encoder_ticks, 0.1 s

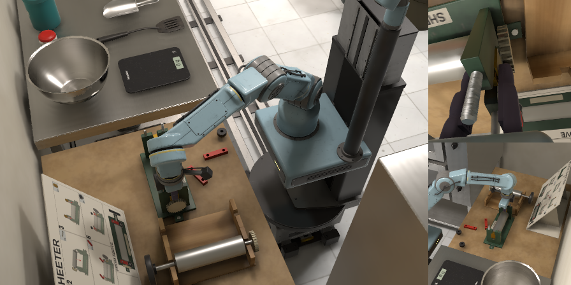R joints -41 40 -20 61 -17 97 -7, 582 318 95, 0 0 -100, -1 100 0, 22. Torso joints 349. Camera 659 1011 1197, -17 -59 -79, -95 30 -2
1582,2502,1823,2739,1857,3156,1973,22,349

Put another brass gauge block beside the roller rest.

1582,2502,1824,2739,1857,3156,1973,33,349
